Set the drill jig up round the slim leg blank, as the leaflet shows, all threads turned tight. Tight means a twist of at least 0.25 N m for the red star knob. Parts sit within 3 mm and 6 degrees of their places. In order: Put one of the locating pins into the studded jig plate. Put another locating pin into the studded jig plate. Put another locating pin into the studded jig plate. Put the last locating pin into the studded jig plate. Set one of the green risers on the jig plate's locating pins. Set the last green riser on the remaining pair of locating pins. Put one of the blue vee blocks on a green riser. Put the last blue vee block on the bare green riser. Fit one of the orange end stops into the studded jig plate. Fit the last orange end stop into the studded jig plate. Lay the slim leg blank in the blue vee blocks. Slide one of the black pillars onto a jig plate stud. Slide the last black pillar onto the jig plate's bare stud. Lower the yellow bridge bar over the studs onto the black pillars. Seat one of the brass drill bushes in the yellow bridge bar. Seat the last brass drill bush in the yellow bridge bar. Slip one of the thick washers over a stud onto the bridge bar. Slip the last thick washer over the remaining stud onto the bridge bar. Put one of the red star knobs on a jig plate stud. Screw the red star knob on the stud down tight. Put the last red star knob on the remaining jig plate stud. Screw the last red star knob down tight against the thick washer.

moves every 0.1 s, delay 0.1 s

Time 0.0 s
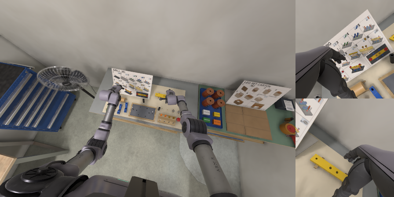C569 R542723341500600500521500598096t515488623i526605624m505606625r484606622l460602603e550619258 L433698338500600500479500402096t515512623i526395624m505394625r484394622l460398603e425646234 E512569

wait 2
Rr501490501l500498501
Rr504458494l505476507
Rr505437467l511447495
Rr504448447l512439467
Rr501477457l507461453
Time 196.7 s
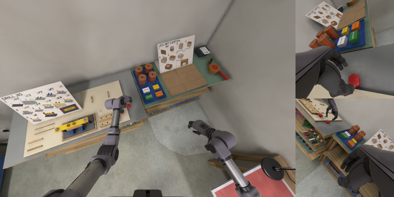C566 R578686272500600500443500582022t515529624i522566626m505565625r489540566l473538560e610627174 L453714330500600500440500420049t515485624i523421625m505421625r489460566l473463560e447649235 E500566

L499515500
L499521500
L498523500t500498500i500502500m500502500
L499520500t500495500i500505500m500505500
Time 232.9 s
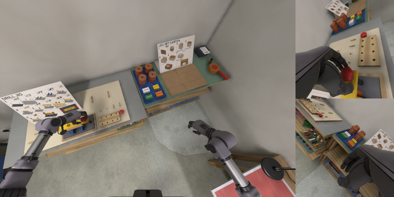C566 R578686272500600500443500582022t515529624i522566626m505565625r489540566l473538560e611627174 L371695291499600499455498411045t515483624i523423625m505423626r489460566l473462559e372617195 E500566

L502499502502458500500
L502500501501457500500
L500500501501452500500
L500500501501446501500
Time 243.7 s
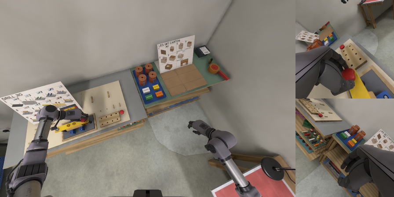C566 R578686272500600500443500582022t515529624i522566626m505565625r489540566l473538560e610627174 L372695292500600500405500470030t520477624i522431625m505434625r488457556l472460551e379625217 E500566

L501501499500517500500t491467488
L501501499499532500500
L502500499499528500500
hold
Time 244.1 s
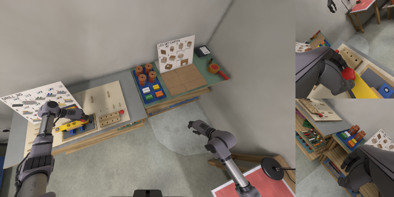C566 R579686272500600500443500582022t515529624i522566626m505565625r489540566l473538560e610627174 L372695292500600500400500495030t520478624i522431625m505435625r488457556l472460551e383627224 E500566

Lt489467488i499520494
hold
Lt493472491i499516495m500509496
L501501500500502500500t495489498i500506499m500503499
L500501500500500500500t500501500i500499500m500499500
L500501500
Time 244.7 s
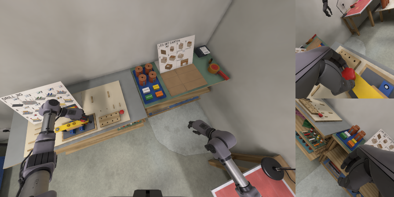C566 R578686272500600500443500582022t515529624i522566626m505565625r489540566l473538560e610627174 L372695292500600500400500499031t522478624i522431626m505435625r488457556l472460551e384627227 E500566

Lt499500500i500499500m500499500
Lt499500500m500499500
L500500500t499502500i500498500m500497500
Lt497505500i501494500m500492500r500501502l500501502
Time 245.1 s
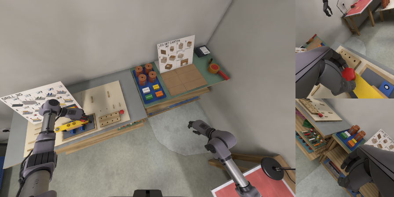C566 R578686272500600500443500582022t515529624i522566626m505565625r489540566l473538560e610627174 L372696292500600500400500499034t522480624i523429626m505433625r488457556l472460551e385627228 E500566

Lt495506499i501493499m500491500r500502506l500501504
Lt495503500i500496500r500503507l500501504
L500497500t497499500r500502506l500501505
L500486500i500501500r500501504l500501504
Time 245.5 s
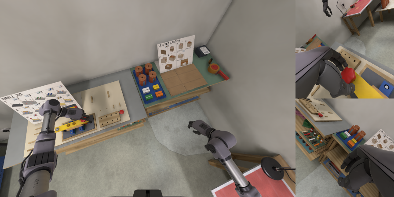C566 R578686272500600500443500582022t515529624i522566626m505565625r489540566l473538560e610627174 L372696292500600500400500499047t517485624i523422625m505424625r489459561l472461554e385627228 E500566

L502478501500499500500t499500500i500499500m500498500r500500503l500501504
L508478503500495500500l500501502
L515485505500489500500
L521496506500484500500m500499500
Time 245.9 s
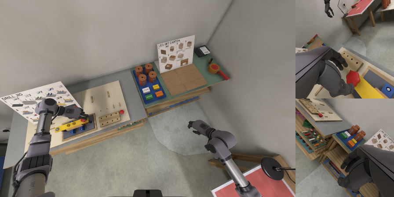C566 R578686272500600500443500582022t515529624i522566626m505565625r489540566l473538560e611627174 L373688293500600500400500497047t515484624i523422625m505422625r489460565l473462559e381625224 E500566

L524504508500481499500
L526508509501481499500
L528509510501480500500
L528510509500480500500
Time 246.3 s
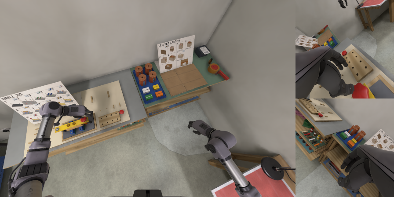C566 R578686272500600500443500582022t515529624i522566626m505565625r489540566l473538560e610627174 L383689296500600500404500472048t515485624i523422626m505421625r489460566l473462559e380626216 E500566

L527510509500480499500
L527510509501480500500
L527510509501480500500
L527510509501480500500
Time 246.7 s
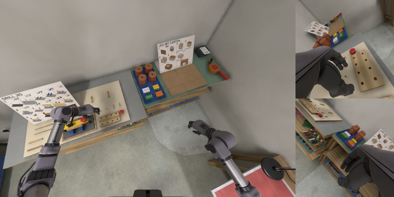C566 R578686272500600500443500582022t515529624i522566626m505565625r489540566l473538560e610627174 L394693300500600500416500445048t515485624i523422626m505421625r489460566l473462559e386633210 E500566

L527510509500480500500
L528509509500480500500
L528509509500480500500
L527510509501480500500
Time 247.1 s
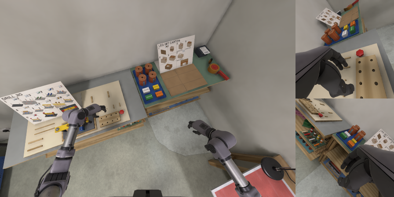C566 R578686272500600500443500582022t515529624i522566626m505565625r489540566l473538560e610627174 L406697304500600500436500423048t515485624i523422626m505421625r489460566l473462559e398642207 E500566

L527510509500480500500
L527510509500480501500
L527509510500481501500
L527510509500481501500
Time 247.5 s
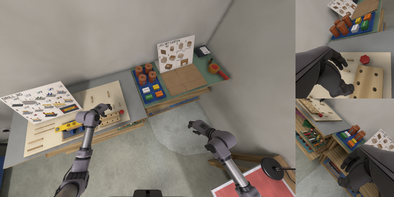C566 R579686272500600500443500582022t515529624i522566626m505565625r489540566l473538560e610627174 L419701308500600500464500407048t515485624i523422626m505421625r489460566l473462559e422652207 E500566

L527510509500480500500
L527510509500480500500
L526510509500480501500
L525511509500480501500
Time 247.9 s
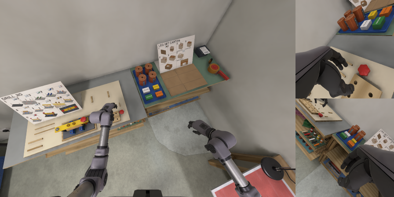C566 R579686272500600500443500582022t515529624i522566626m505565625r489540566l473538560e610627174 L429705311501600500489500401048t515485624i523422626m505421625r489460566l473462559e437654208 E500566

L521513507500483501500
L514516504500490501500
L508517502501496501500
L503511501
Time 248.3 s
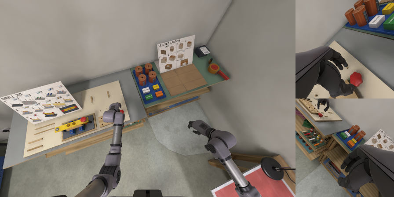C566 R579686272500600500443500582022t515529624i522566626m505565625r489540566l473538560e610627174 L438712314500600500513500401048t515485624i523422626m505421625r489460566l473462559e452654211 E500566

L500503500500500500500
hold
hold
L500509501
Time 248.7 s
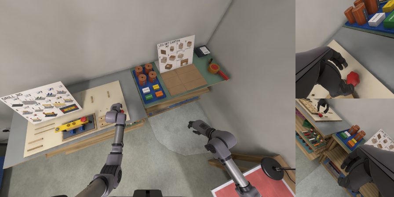C566 R578686272500600500443500582022t515529624i522566626m505565625r489540566l473538560e610627174 L438713315500600500513500401048t515485624i523422626m505421625r489460566l473462559e452654211 E500566

L500518501t500498500i500502500m500501500
L500522501t500495500i500505500m500505500
L500519500
L500511500t500496500i499505500m500505500
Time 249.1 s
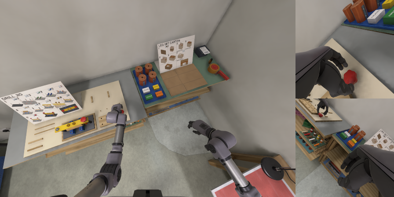C566 R578686272500600500443500582022t515529624i522566626m505565625r489540566l473538560e610627174 L438720315500600500513500401043t515482624i523425626m505424625r489460566l473462559e451654213 E500566

Lt500496500i499506500m500505500
L500500500
Lt499500500m500505500
Lt500502500i500500499m500504500
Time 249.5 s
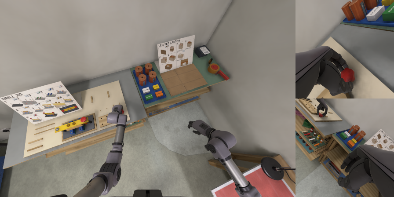C566 R578686272500600500443500582022t515529624i522566626m505565625r489540566l473538560e610627174 L438722315500600500513500401035t515479624i523429626m505430625r489460566l473462559e451654213 E500566

L500500500m500505500
Lm500502500
Lt501490499i500505500m500502499
L500498500t501481497i499509499m500505498r500500497l500500498
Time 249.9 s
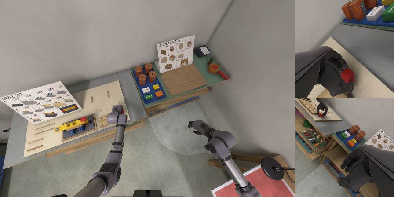C566 R578686272500600500443500582022t515529624i522566626m505565625r489540566l473538560e610627174 L438722315500600500513500401036t515482624i523429625m505433625r489460566l473462559e451654213 E500566

L500488500t501476495i499511498m500508497
L499477500t501479494i499511497m500509496r500500497l500500497
L497471499500499500500t502478494i499513497m500512496r500500497
L492472496500497500500l500500498
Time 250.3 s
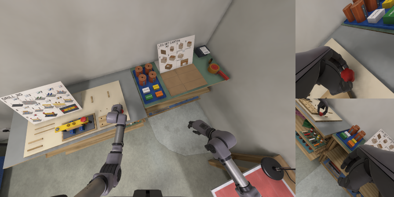C566 R579686272500600500443500582022t515529624i522566626m505565625r489540566l473538560e610627174 L438717315500600500513500401031t514478624i522431625m505432625r489460563l473462557e452654212 E500566

L484476493500491500500r500500497l500500498
L475481490500485500500
L469485488500482500500m500511496r500499497l500499498
L466487487500481500500
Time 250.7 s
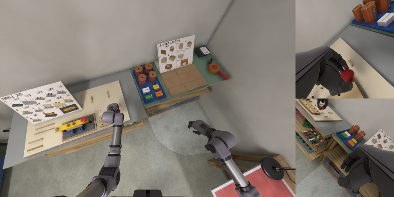C566 R579686272500600500443500582022t515529624i522566626m505565625r489540566l473538560e610627174 L432707312500600500525500403031t514478624i522431625m505433625r489460559l473462555e450654209 E500566

L466487487500481500500r500499498l500499498
L466488486499481500500
L466488486500481500500r500499499l500499498
L466487487500481500500
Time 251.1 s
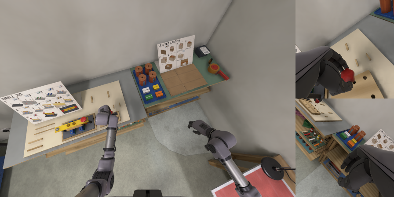C566 R579686272500600500443500582022t515529624i522566626m505565625r489540566l473538560e611627174 L417701306500600500551500414031t514478624i522431625m505433625r488459557l473461552e442655205 E500566

L465487486500481501500
L466487487499481501500r500499499l500499499
L466488487499481500500
L467487487500481500500
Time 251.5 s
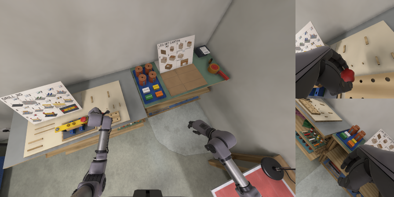C566 R579686272500600500443500582022t515529624i522566626m505565625r489540566l473538560e611627174 L401695300500600500575500434031t514478624i522431625m505433625r488458556l472460551e429654202 E500566

L466487486500481500500
L466488486499481500500
L465487487499481501500
L466486487500481501500
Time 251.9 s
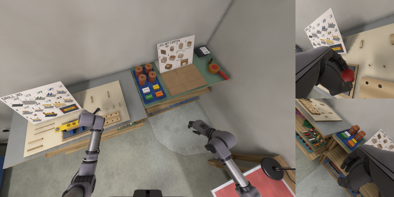C566 R579686272500600500443500582022t515529624i522566626m505565625r489540566l473538560e611627174 L389691295501600500589500454031t514478624i522431625m505433625r488457556l472460550e420651202 E500566

L467487487500481500500
L466488486499481500500
L466488487499482500500
L469490488500483500500
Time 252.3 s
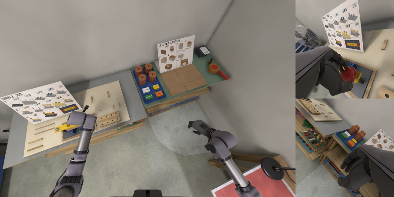C566 R579686272500600500443500582022t515529624i522566626m505565625r489540566l473538560e611627174 L374685289500600500598500481031t514478624i522431625m505433625r488457556l472460550e407647203 E500566

L478499491500487500500t504478495
L487507494499493500500
L495508497499497500500
hold
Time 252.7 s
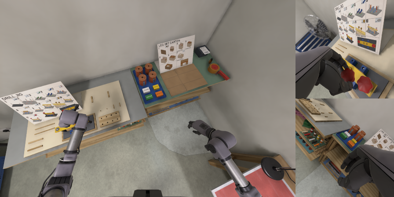C566 R579686272500600500443500582022t515529624i522566626m505565625r489540566l473538560e611627174 L364684285501600500600499499031t515478624i522431625m505433625r488457556l472460550e399642203 E500566

hold
hold
B502504503
B508514513
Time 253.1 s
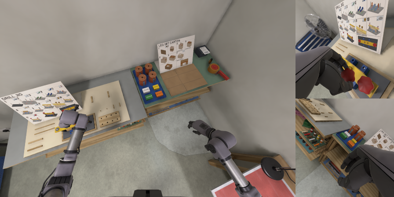C566 R578686272500600500443500582022t515529624i522566626m505565625r489540566l473538560e610627174 L364685285500600500600500500031t515479624i522431625m505433625r488457556l472460550e399643203 E500566

L498499501 B515528526
B521540537
Lt501478494m500510496 B525547542
B525547543
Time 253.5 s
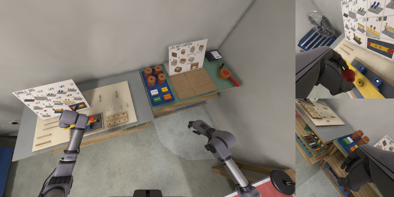C566 R576687275500600500441500581022t515529624i522566626m505565625r489540566l473538560e613627175 L362685283500600500600500502031t515479624i522432625m505433625r488457556l472460550e401643203 E500566

B522541537
B516530527
B508516514
hold
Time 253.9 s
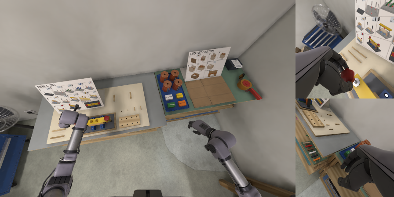C566 R580685275500600500442500582022t515529624i522566626m505565625r489540566l473538560e613626176 L365684287500600500600500500031t514479624i522432625m505433625r488457556l472460550e402641205 E500566

hold
hold
hold
hold
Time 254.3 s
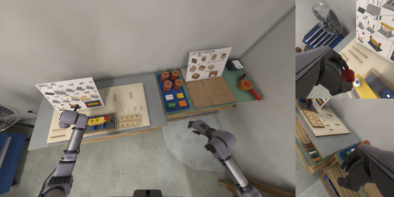C566 R578683273500600500443500582022t515529624i522566626m505565625r489540566l473538560e609624176 L363682288500600500600500499031t514479624i522432625m505433625r488457556l472460550e398640206 E500566

hold
hold
L501505501
L502511502
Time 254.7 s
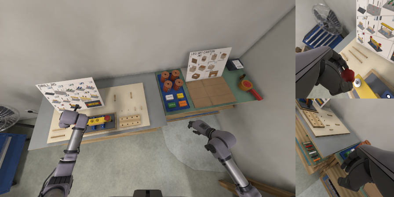C566 R578684273500600500443500582022t515529624i522566626m505565625r489540566l473538560e609624175 L363682288500600500600500499031t514479624i522432625m505433625r488457556l472460550e398640206 E500566

L502513501
L501511501
L500508501
L500505501
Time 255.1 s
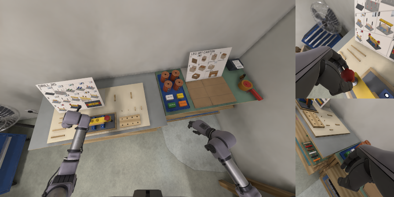C566 R578684273500600500443500582022t515529624i522566626m505565625r489540566l473538560e609624175 L364688289500600500600500499031t514479624i522432625m505433625r488457556l472460550e401642207 E500566

hold
hold
hold
Lt504478494
hold
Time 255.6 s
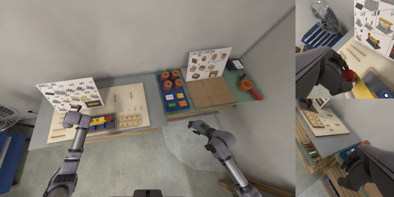C566 R578684273500600500443500582022t515529624i522566626m505565625r489540566l473538560e609624175 L364688289500600500600500499031t514479624i522432625m505433625r488457556l472460550e401642207 E500566

L501500499501500501500
L501501498
L501503498501500500500
L500504499501500500500
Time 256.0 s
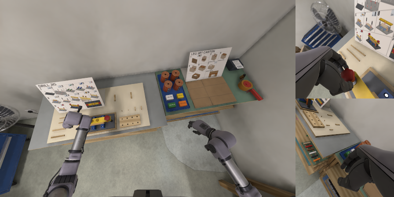C566 R578684273500600500443500582022t515529624i522566626m505565625r489540566l473538560e609624175 L364689288499600501600501499031t515479624i522432626m505433625r488457556l472460550e402642206 E500566

L500506500
L501506500t501478495m500509497
L501504500
hold
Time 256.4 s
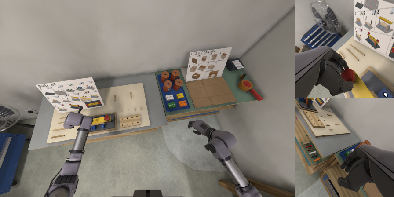C566 R578684273500600500443500582022t515529624i522566626m505565625r489540566l473538560e609624175 L364691288499600501600501499031t515479624i522432625m505433625r488457556l472460550e403643206 E500566

hold
L499501500499505500500t503474493i499514496m500511496
L499501500498512500500t504467489i499518494m500515494
L499501500499531500500t504465488
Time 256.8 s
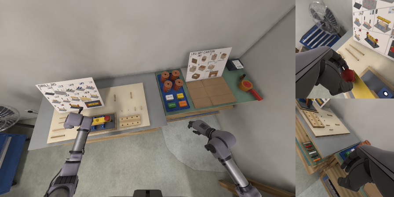C566 R578683273500600500443500582022t515529624i522566626m505565625r489540566l473538560e609624175 L364691288500600501600501494031t514479624i522432625m505434625r488457556l472460550e403643205 E500566

L500501500500549500500i499518494
L500501499500558500500
L500501499500560500500
L501501499500561499500
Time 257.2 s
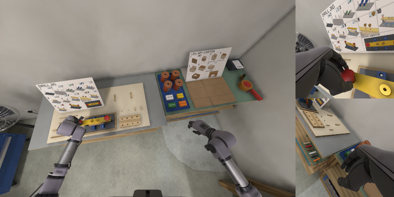C566 R578683273500600500443500582022t515529624i522566626m505565625r489540566l473538560e609624176 L364691289499600500574500433030t515478624i522432625m505434625r488457556l472460550e390634192 E500566

L501501498500559499500
L501500498500551500500
L500500498500540500500
L500501498500535499500
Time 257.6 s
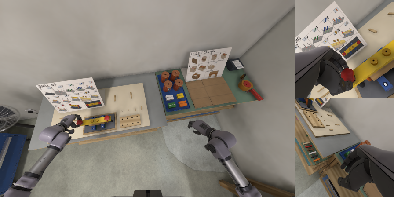C565 R578684273500600500443500582022t515529624i522566626m505565625r489540566l473538560e609624175 L365691289499600500499500400030t515478624i522431625m505433625r488457556l472460550e369610190 E500566

L499501497500533499500
L499501497499534500500
L499501497499534500500
L499501497499536500500
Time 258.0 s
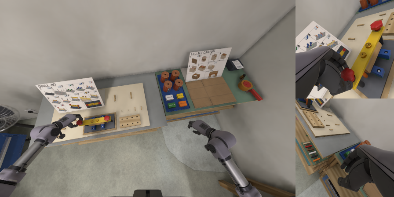C565 R578684273500600500443500582022t515529624i522566626m505565625r489540566l473538560e609624175 L365691288500600500453500412030t515477624i522431625m505433625r488457556l472460550e365604198 E500566

L498501497499545500500
L498501497499555500500t503468489i498520494m500517493
L498501497500560500500
L498501497499561500500
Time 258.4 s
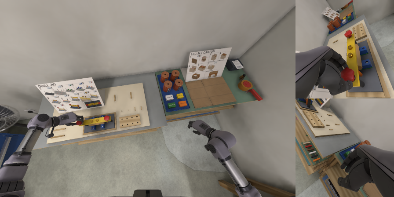C565 R578683273500600500443500582022t515529624i522566626m505565625r489540566l473538560e609624175 L365691288500600501410500456030t515476624i522430625m505432625r488457556l472460550e369612208 E500566

L498501497499561501500
L498500497498557501500
L498500498498542501500
L498500498498522501500t504476493i499516496m500514495
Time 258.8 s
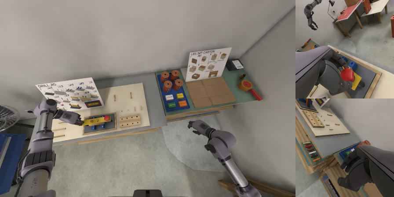C565 R578683273500600500443500582022t515529624i522566626m505565625r489540566l473538560e609624175 L365691288501600501406500535030t513477624i522431625m505432625r488457556l472460550e382623232 E500566

L498500498499509501500t501491499i500505499m500505499
Lt501500500i500499500m500499500
hold
L498500499500499501500t501500500i500499500m500499500
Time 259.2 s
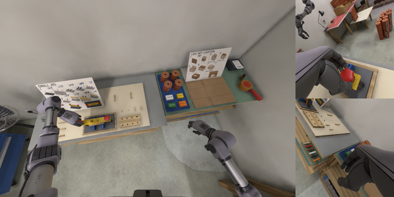C565 R578683273500600500443500582022t515529624i522566626m505565625r489540566l473538560e609624175 L365691288501600500412500547034t513479624i523430626m505430626r488457556l472460550e386624237 E500566

L499500499500495501500t501500500i500499500
L499500499500488500500t500503500i500497500m500498500
L499500500500471500500t501506499i501493499m500493499r500501503l500501502
L500500501500455500500t501506500i501494500m500492499r500501505l501502505
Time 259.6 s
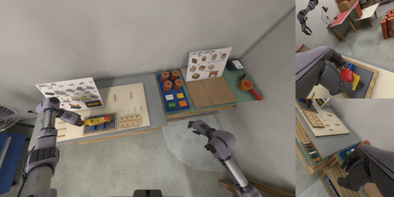C565 R578683273500600500443500582022t515529624i522566626m505565625r489540566l473538560e609624175 L365691288500600500404500528040t514481624i523426625m505426626r488458556l472460551e383623232 E500566

L500500500500446500500t501503500i500497500m500494499r500501505l501502506
L501500500501444499500t501500500m500498499r500501506l500502506
L501499501501444499500i500501500m500501500r500501505l500501504
L501499501501446499500m500502500r500501504
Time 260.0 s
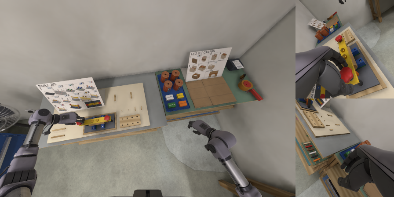C566 R578684273500600500443500582022t515529624i522566626m505565625r489540566l473538560e609624176 L364692287499600499408498461047t515484624i523422625m505421625r489459563l473462557e373617215 E500566

L501499501502451499500l500500501
L502500501502458499500l500500501
L502500501501462500500r500500501
L502500502501465500500
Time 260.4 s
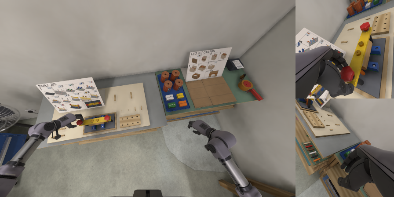C566 R578684273500600500443500582022t515529624i522566626m505565625r489540566l473538560e609624176 L364692288499600499451499413046t515484624i523423625m505423625r489460565l473463559e365605199 E500566

L502499501502466499500
L502499501502466500500
L502500501501463500500
L502500501501457500500
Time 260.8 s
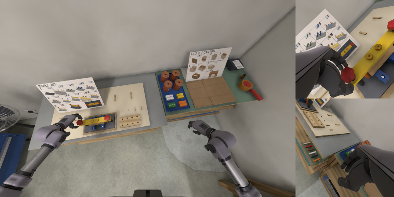C566 R577684273500600500443500582022t515529624i522566626m505565625r489540566l473538560e609624176 L365691288500600499499499400046t515484624i523423625m505423625r489460566l473463559e368608191 E500566

L500500502501454500500
L499500502501449501500
L499500501500445501500
L500500501500443501500
